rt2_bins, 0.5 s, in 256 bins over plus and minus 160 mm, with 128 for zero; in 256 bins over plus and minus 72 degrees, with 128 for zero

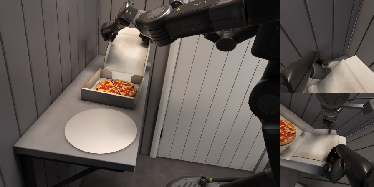R 566 -91 977, 5 -14 -99, 94 34 0, 7, tips 18 29 107, 19 58 109, 7 44 65, -10 42 57, -22 41 52. L 724 16 968, 25 -46 -85, -89 -46 -1, 0, tips 15 -45 123, 16 -58 125, 7 -44 65, -10 -41 57, -22 -41 52. Base. Camera -22 789 1248, 50 -73 -47, -78 -61 12

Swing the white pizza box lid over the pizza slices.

0 119 138 142 129 127 128 233 128 133 127 128 128 128 127 128 132 128 127 132 129 127 131 128 128 128 128 128 128 254 128 128 128 128 128 128 128 127 127 128 127 127 128 127 127 128 128 128
